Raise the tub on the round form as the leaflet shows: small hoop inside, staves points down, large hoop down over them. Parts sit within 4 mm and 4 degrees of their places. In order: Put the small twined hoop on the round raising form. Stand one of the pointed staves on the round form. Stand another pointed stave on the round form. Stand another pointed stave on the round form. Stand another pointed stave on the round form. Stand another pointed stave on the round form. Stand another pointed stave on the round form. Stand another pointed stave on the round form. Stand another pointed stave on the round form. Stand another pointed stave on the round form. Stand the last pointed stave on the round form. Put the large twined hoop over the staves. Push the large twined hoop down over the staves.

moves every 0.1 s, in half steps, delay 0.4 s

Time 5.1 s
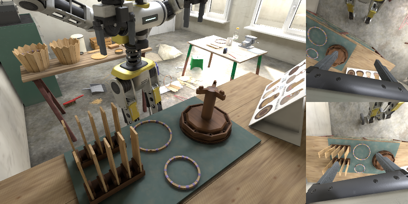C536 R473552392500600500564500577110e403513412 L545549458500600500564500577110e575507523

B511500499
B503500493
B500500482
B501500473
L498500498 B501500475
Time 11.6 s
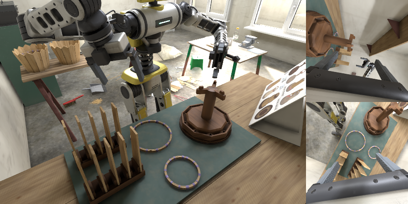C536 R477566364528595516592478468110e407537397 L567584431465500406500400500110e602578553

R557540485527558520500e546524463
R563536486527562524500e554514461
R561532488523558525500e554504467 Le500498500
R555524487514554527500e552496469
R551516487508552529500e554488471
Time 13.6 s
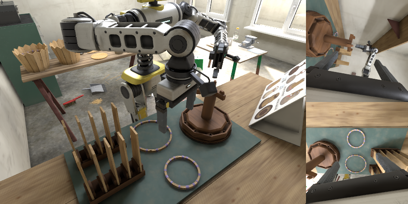C536 R515583343501600502431502428110e450534375 L567584431465500406500400500110e602577553

R497510484500500500460 L500500500500500500460
R494524466500500502460 L500500500500500500460
R491550453500500502460 L500500500500500500460
R491570449500498500460 L500500500500500500460
R492586457500498500470 L500500500500500500460
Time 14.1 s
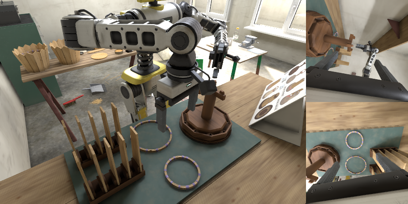C536 R515582342500600500427500431110e450533375 L567584431465500406500400500110e602577553

R494596470500500500500 L500500500500500500486
R495604482
R497602490e512532497
R498592496
R500580500
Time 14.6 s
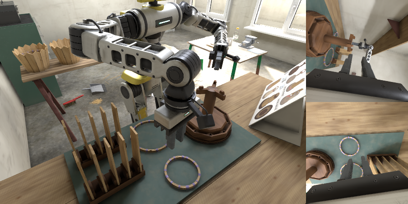C536 R513597331500600500428500431026e455539373 L567584432465500406500400500029e602577553

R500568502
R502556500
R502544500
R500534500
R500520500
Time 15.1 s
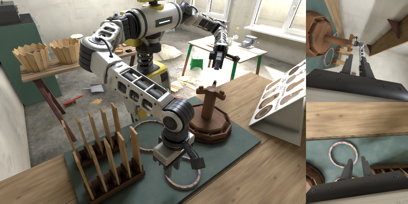C536 R512623328499600501428500431026e459549372 L567584432465500406500400500026e602577553

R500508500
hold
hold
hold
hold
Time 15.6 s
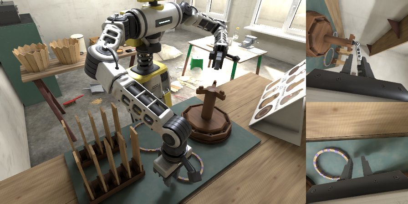C536 R512634328500600500428500431026e461554372 L567584432465500406500400500026e602577553

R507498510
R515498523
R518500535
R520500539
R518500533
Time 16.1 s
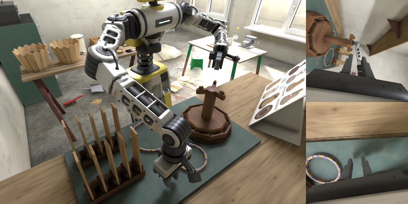C536 R512635328500600500428500431026e461554372 L567584432465500406500400500026e602577553

R513500521
R505500510
R504500506
hold
hold
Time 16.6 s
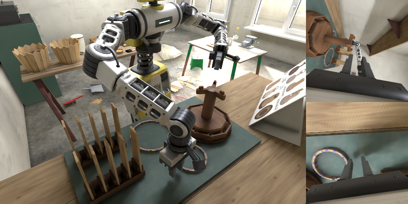C536 R517634337500600500428500431026e460553372 L567584432465500406500400500026e602577553

hold
R507500512
R513500523
R515500523
R513500519
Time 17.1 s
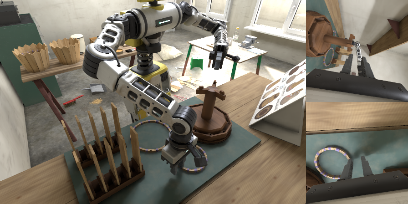C536 R518634339500600500428500431026e460552372 L567584432465500406500400500026e602577553

R509500513
R504500506
hold
hold
hold
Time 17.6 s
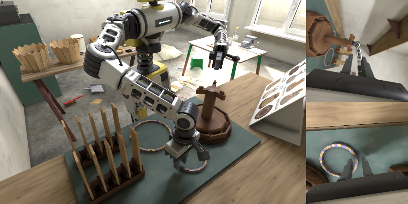C536 R521634343500600500428500431026e461552372 L567584432465500406500400500026e602577553

R500510500
R500518500
R500518500
R500514500
R500508500
R500504500
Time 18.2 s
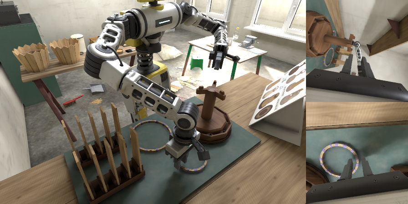C536 R521636344500600500428500431026e461552372 L567584432465500406500400500026e602577553

hold
hold
hold
R500500500500500500474
hold
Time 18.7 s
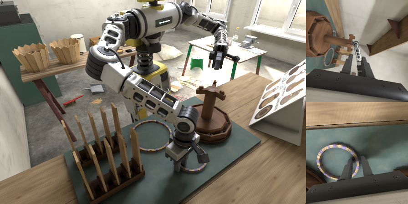C536 R521638344500600500428500431026e462554372 L567584432465500406500400500026e602577553

hold
hold
R500490500
R500474500
R500458500
R500446500e486470499
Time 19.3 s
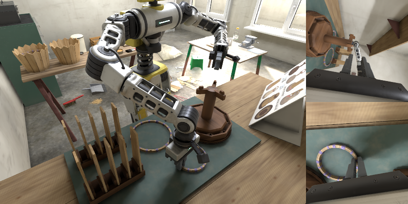C536 R521638344500600500428500431007e462554372 L567584432465500406500400500026e602577553

R500430500500500500500e486462501
R500412500
R500402500
R500400500
R500400502
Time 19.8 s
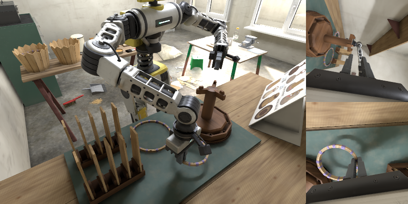C536 R521628344500600500428500431007e460550372 L567584432465500406500400500026e602577553

R504398504
R511404517500494500500
R524414535500488500500
R537436554500482500500
R550462571500476500500e532474504
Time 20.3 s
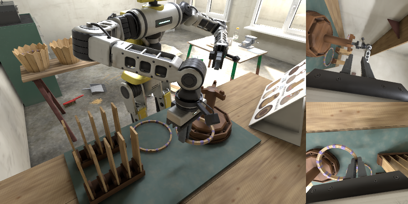C536 R521601344500600500428500431007e455540373 L567584432465500406500400500026e602577553

R555482581500472500500e538478504
R557494583502472500500e542484504
R554502579502476500500
R548506571500482500500
R541508560500488500500
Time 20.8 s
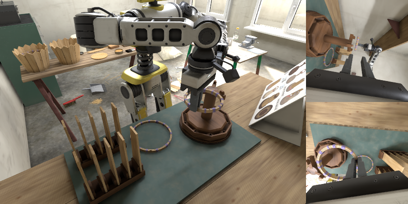C536 R531583358500600499440500420007e459532374 L567584432465500406500400500026e602577553

R533510550502494500500
R528510540
R522508531
R513506521
R505504510
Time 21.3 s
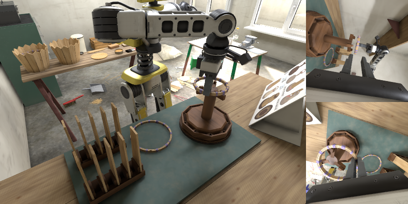C536 R544584377500600500455499411007e471529376 L567584432465500406500400500026e602577553

R502502504
hold
hold
hold
R500504500
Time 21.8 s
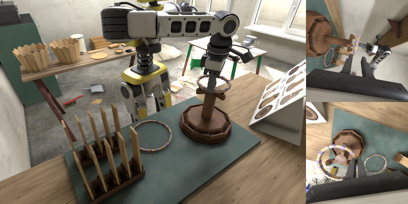C536 R548586384500600500455500411007e476529376 L567584432465500406500400500026e602577553

R500510500500498500500
R500516500
R500516500
R500514500
R500512500
R498510500
R498508500500500500511
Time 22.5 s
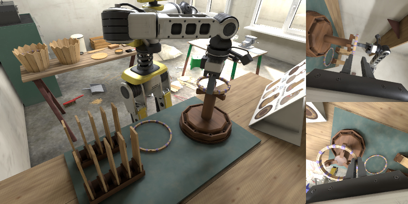C536 R548588384500600500456500410007e476530376 L567584432465500406500400500026e602577553

R500504500
hold
hold
hold
hold
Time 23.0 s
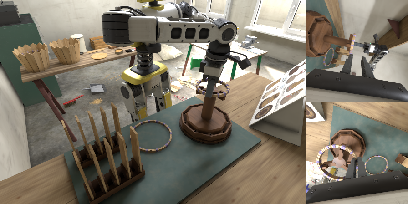C536 R548591384500600500456500410007e476531376 L567584432465500406500400500026e602577553

hold
R500496500
R500490500
R500478500
R500468500500500500506
R500464500
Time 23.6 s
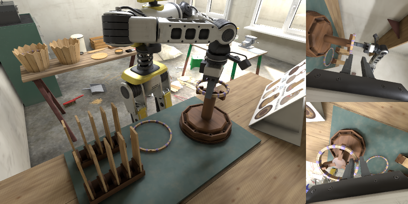C536 R548591384500600500456500410018e476532376 L567584432465500406500400500026e602577553

R500466500
R500480500
hold
hold
R485500489500504500500
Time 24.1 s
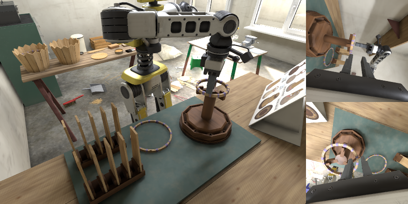C536 R548585384500600500456500410024e476529376 L567584432465500406500400500026e602577553

R463500476498510500500
R440500460500514500500e438498492
R425500450500516500500
R417502443500520500500
R413502441500522500500
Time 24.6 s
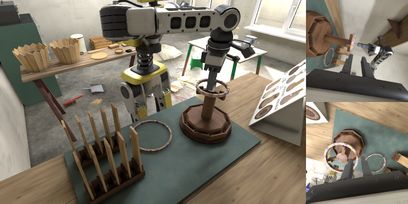C536 R547582383500600500455500411024e475528376 L567584432465500406500400500026e602577553

R413502441500520500500
R413500441500520500500
R411500441500522502500
R411502441500522502500
R413502441500520500500
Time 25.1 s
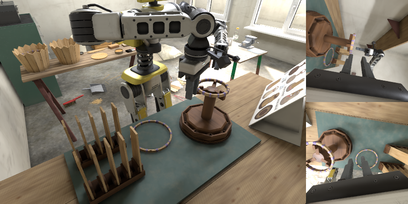C536 R526582369501600500440500420024e454531375 L567584432465500406500400500026e602577553

R413502441500520500500e449514517
R415504441500520502500
R423512447500518502500
R446532463498514500500
R471548480498508500500
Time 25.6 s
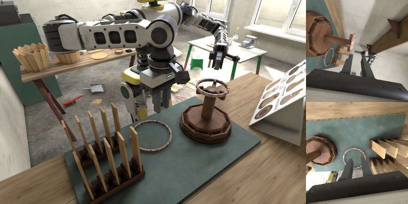C536 R502583353501600500426501433024e435537378 L567584432465500406500400500026e602577553

R488548491
R498538498
R500520500
R500506500
hold
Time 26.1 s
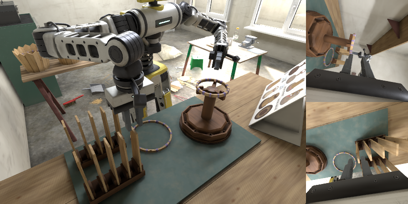C536 R485589341500600500417500444024e425542382 L567584432465500406500400500026e602577553

hold
R500500500500500500476
hold
hold
hold
R500496500
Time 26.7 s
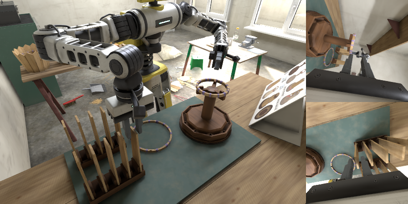C536 R484594341500600500417500444024e425543382 L567584432465500406500400500026e602577553

R500480500
R500458500
R502434502
R510422505
R541440512
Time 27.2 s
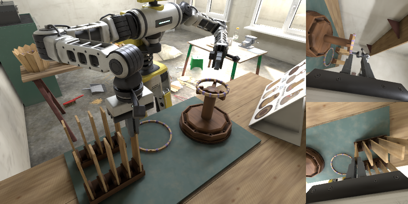C536 R484594341500600500417500444005e425543382 L567584432465500406500400500026e602577553

R575464522e551464481
R594484530e563464480
R600496534e571468480
R602502534
R602502534
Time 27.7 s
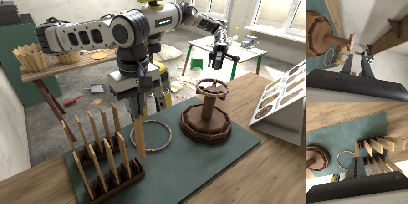C536 R490578343500600500417500444005e429539381 L567584432465500406500400500026e602577553

R604502534
R602502532
R602500534
R600500538
R600500542
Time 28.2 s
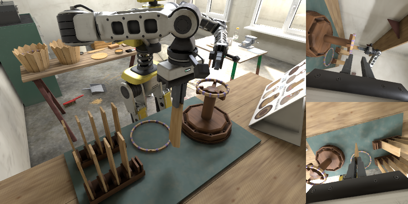C536 R518577352500600500417500444005e448531376 L567584432465500406500400500026e602577553

R598500546
R593500551e587490525
R591500557e584490531
R589500559
R584500565
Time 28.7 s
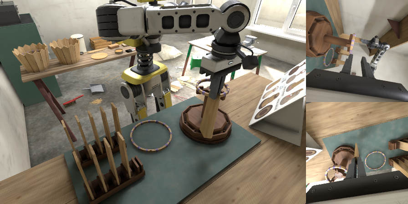C536 R546577362500600500417500445005e473528376 L567584432466500406500400500026e602577553

R572500576
R553498589
R524498598
R502498602
R487504593502500500500
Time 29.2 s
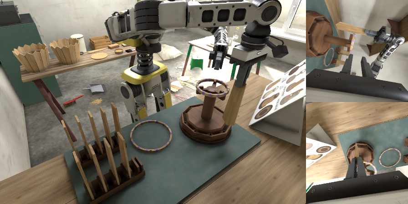C536 R571577379500600500417500445005e497527385 L567584432466500406500400500026e602577553

R483514579
R487526545502500500500
R493530514
R496522498
R498508498
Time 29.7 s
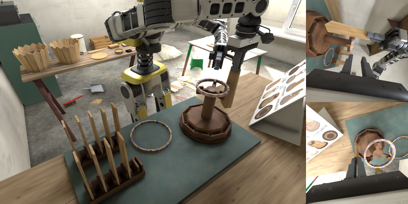C536 R574578405500600499417500445005e504524390 L567584432465500406500400500026e602577553

hold
hold
R498508498502500498500
R494518496502500496500
R494524496
